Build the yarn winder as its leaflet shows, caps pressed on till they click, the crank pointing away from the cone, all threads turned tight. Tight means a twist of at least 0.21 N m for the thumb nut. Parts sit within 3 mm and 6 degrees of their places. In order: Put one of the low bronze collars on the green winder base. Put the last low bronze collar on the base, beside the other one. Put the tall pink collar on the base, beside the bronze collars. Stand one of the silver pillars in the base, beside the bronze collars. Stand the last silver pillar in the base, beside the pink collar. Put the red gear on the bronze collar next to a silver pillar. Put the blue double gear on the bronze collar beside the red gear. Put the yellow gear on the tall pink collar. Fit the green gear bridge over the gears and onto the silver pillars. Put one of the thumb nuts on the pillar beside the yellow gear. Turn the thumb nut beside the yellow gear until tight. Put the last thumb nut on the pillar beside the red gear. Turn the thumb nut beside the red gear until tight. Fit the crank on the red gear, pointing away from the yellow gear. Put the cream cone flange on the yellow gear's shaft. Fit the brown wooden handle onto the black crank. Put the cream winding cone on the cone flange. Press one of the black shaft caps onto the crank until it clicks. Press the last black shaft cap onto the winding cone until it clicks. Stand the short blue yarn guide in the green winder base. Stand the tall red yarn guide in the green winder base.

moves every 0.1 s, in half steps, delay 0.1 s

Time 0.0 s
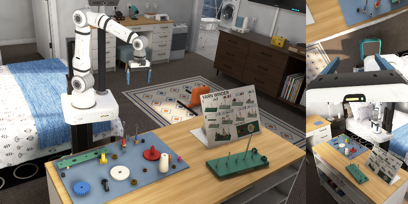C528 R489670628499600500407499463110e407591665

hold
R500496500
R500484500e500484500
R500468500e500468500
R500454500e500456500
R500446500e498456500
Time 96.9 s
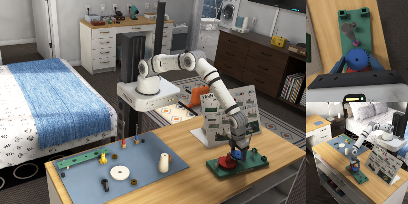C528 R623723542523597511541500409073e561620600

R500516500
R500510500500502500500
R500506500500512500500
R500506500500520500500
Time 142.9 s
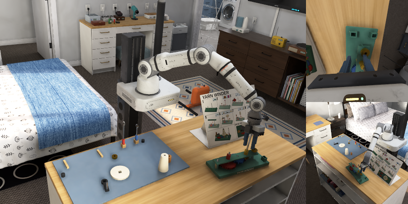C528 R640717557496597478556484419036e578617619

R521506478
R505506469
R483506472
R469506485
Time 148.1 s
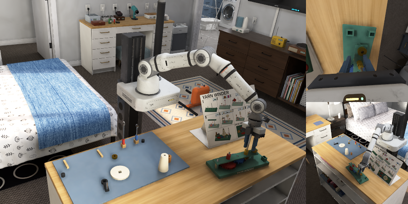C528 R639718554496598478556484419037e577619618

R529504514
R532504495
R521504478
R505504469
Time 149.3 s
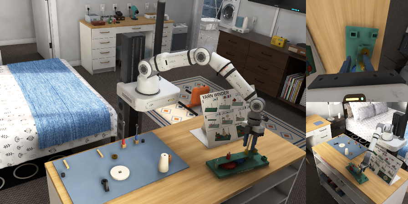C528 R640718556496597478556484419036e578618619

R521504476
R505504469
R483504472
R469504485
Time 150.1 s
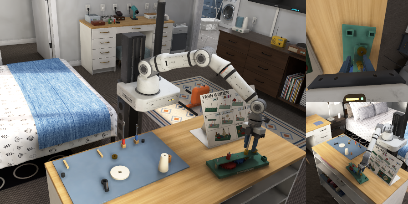C528 R639719553496597478556484419037e577619618

R531502513
R534502497
R523504478
R507502470
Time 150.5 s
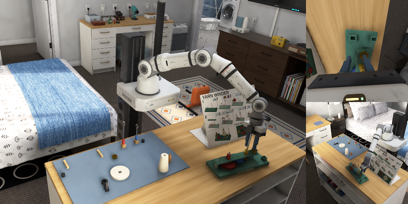C528 R643719556495597478556485419036e579621619

R498502474
hold
hold
hold
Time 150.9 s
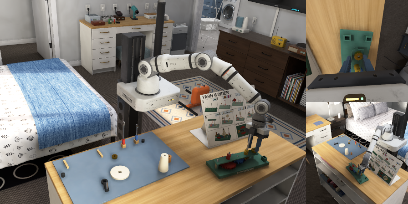C528 R644719552496598479557485419036e580624617

R483502495
R471502495
R467502507
R473502519
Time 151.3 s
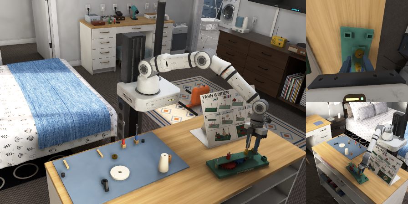C528 R641719552496598478557484419036e578622617

R483494519
R496486511502500502500
R514484496512500498500
R528490487524500496500
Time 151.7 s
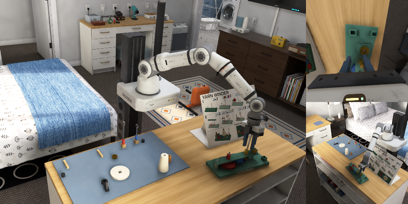C528 R639717555496598479557485419036e577617618

R538498482532500495500
R538502486530500495500
R523512492519500495500
R508520499
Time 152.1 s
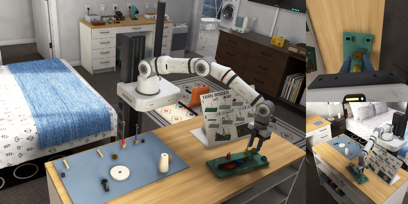C528 R646717552499600499556500417036e579631612

R500520500
R500516500
hold
hold
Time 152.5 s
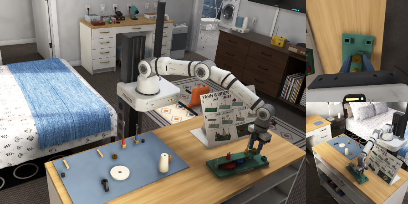C528 R646721552500600500556500417036e579636610

hold
R498498500500500500464
hold
R500500500
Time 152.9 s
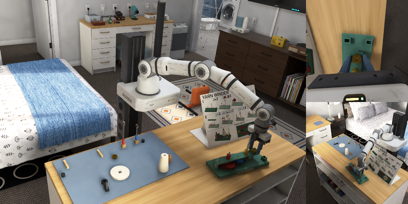C528 R646721552500600500556500417033e579636610

hold
hold
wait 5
R502500500500526500500
R502500500500550500500
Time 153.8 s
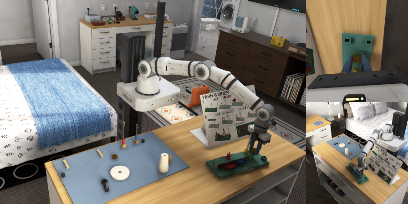C528 R646721552500600501556501417028e579636610

R502500500500566500500
R500500500500562500500
R500500498500542500500
hold
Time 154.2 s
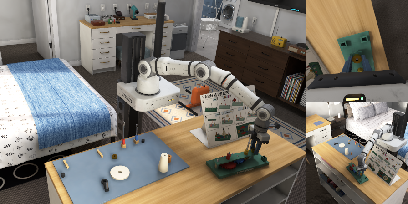C528 R646721552500600501522501402027e579636610

hold
hold
R500500500498526500500
R500500498498550500500
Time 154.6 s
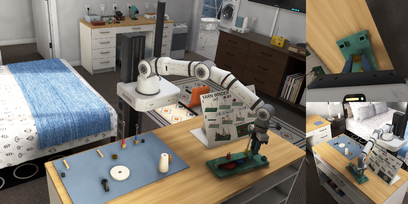C528 R646721552499600501514501401026e579636610

R500500498500566500500
R500500498500564500500
R500500498500544500500
hold
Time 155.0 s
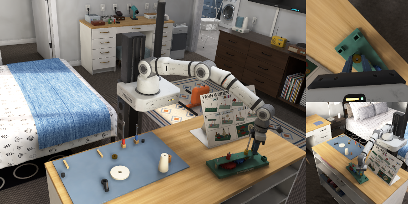C528 R646721552499600501478500402027e579636610

hold
hold
R500500498500502500511
hold
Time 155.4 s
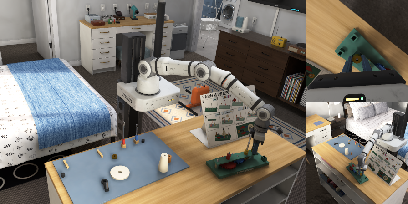C528 R646721552499600501470500404027e579636610

hold
hold
R500492502
R500480502
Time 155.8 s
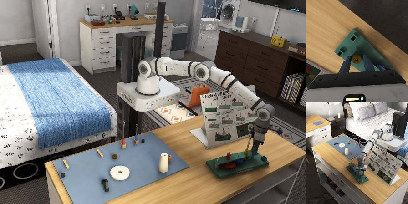C528 R646721552499600501470500405038e579637610

R500466502
R498458500
R498442500
R498418500
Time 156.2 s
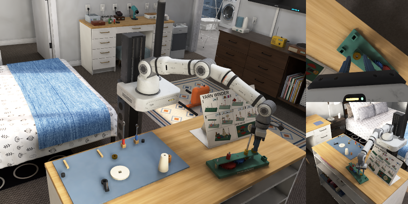C528 R646714552499600501470500405038e579634611

R492396499
R480388499
R457396497500498500500
R432412495500496500500
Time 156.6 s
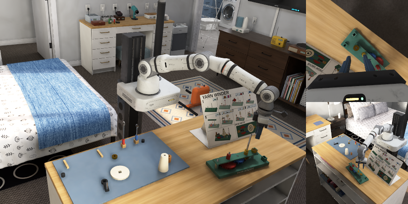C528 R643694552499600500470500405038e576624612

R410440492500494500500
R394470493500492500500
R385498492500490500504
R381516491500488500500
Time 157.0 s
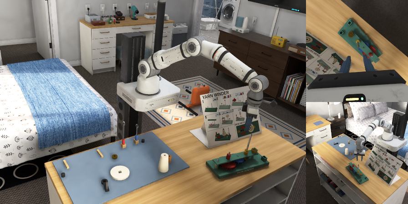C528 R625684550500600500474500403038e564605615

R383526491500488502503
R383530493500488502500
R385530492500488502500
R383528493500490500500
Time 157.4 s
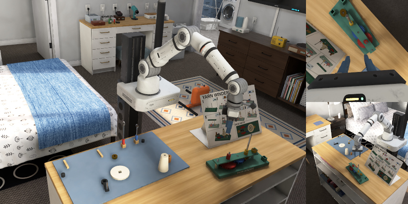C528 R601689549500600500483500402043e551593616

R383528491500490500500
R383530491500490500500
R383530491500488502503
R385530492500488502500
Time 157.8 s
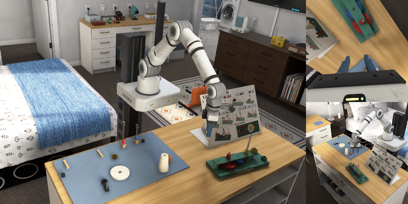C528 R578695547501600500490500401043e540587615

R385530492498488502500
R383530493498490500500
R383530491500490500500
R383530491500490502500
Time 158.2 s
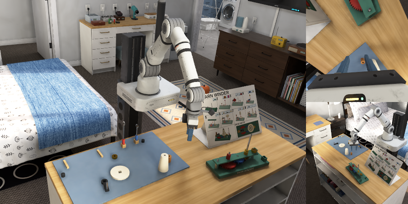C528 R554701546500600500498500400046e530585613

R383530491500488502500
R383528493500488502500
R383528493500490500500
R383530493500490500500
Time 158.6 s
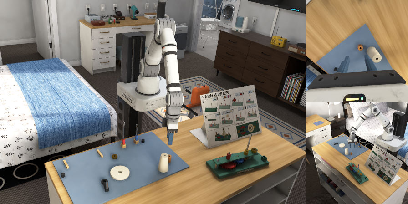C528 R531707544500600500506500400046e520585610

R383532493500488500500
R383530493498488502500
R383530491498490502500
R383530493500490502500
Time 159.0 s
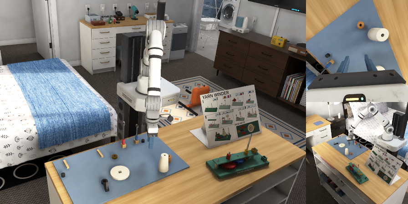C528 R507713543500600500514500401046e508587606

R383530493500490500500
R385530490500490500500
R388530494500492502500
R394528493498494502500
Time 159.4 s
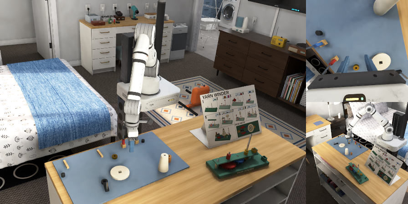C528 R484720541501600501521500402046e496591602

R412522494498496502500
R437516496
R463508498
R486504498500500500500
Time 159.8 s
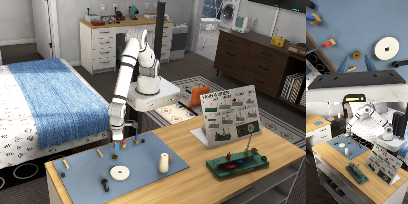C528 R468724540500600500523500403046e486596599

hold
hold
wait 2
R500514502500502500500
R501528504500504500500
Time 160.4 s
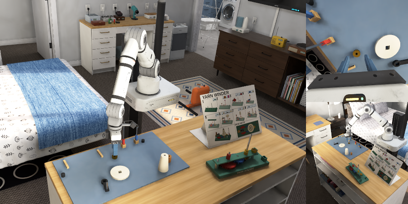C528 R467724540500600500523500403046e485597599

R501542504
R500544502
R502536502
R500522500
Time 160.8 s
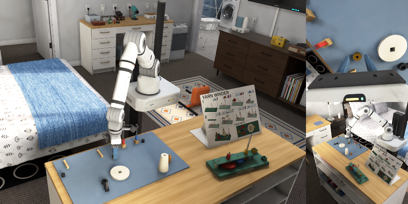C528 R467731541500600500521500402046e484601596

R500510500
hold
hold
hold
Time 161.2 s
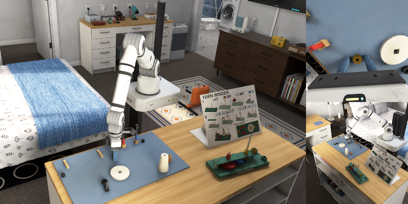C528 R467735540500600500521500402046e483603595

R500498500500500500460
R500500500500500500460
R500500500500500500460
hold
R500498500500500500463
hold
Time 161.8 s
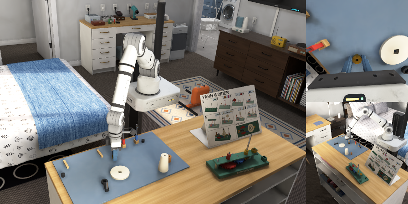C528 R467735540500600500521500402028e483603595

hold
R500500500
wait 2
R500488500
R500476500
R502462500
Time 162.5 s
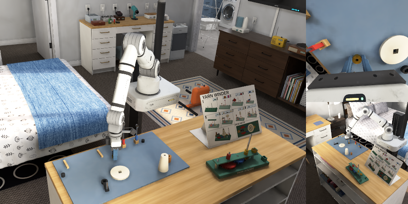C528 R467733540500600500521500402028e483602595

R508452501
R526436498
R550428496
R578436492
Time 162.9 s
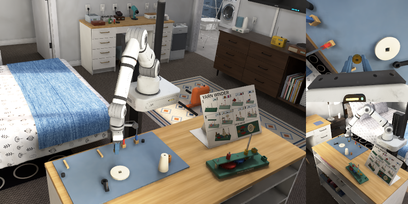C528 R471723540500600500521500402028e486596599

R596452491
R608464491
R610470492500498500500
R612472492
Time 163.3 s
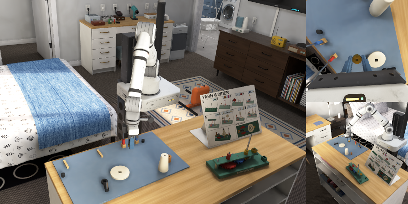C528 R490713538500600500521500402028e496590603

R612474492
R612474490
R612476490500498498500
R612480490
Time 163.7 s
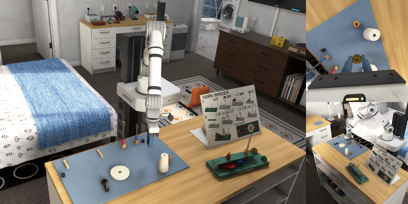C528 R512708536499600500522500403028e508588605

R612482490
R612486492
R614488492
R614492492500498498500
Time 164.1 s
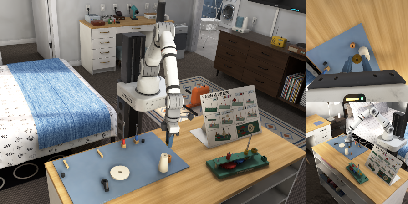C528 R535705534499600500523500403028e519588606

R614494492
R614498492
R614502492500498500500
R614508492
